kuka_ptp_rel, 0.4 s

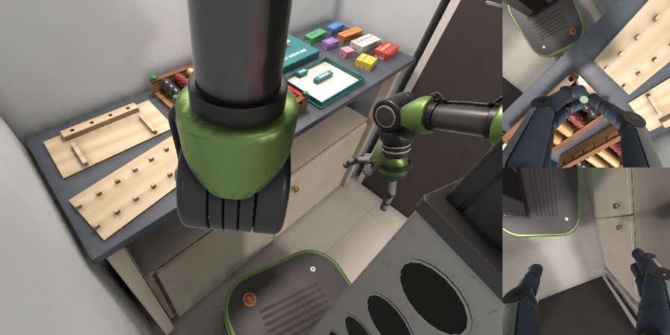R joints -6 -31 92 0 -89 0, 175 -211 724, 21 2 -98, 97 10 21, 126, tips 0 -75 146, 12 74 147, -12 74 147. L joints -29 -12 111 -41 -96 -96, 381 138 914, 1 1 -100, 49 87 1, 3, tips 0 11 145, 12 -9 147, -12 -9 146. Torso joints 756. Base. Camera -121 314 1350, 57 -31 -76, -43 -90 5

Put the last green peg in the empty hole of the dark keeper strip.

L: PTP_REL {A1 -2.69, A2 0.14, A3 -2.22, A4 0.11, A5 -0.15, A6 3.41}
L: GRIP(0.0)
